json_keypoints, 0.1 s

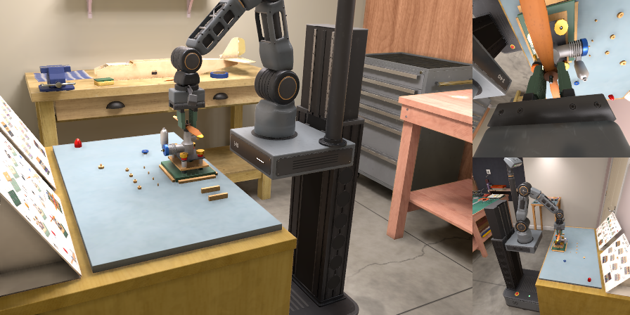R 391 40 172, 0 0 -100, 100 -2 0, 23. Base. Camera 852 1285 550, -42 -84 -34, -90 44 2
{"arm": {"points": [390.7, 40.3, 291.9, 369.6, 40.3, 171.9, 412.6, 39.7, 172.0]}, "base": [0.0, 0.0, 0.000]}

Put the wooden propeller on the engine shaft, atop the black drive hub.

{"arm": {"points": [390.8, 40.4, 290.4, 380.9, 40.2, 170.4, 401.4, 39.9, 170.5]}}
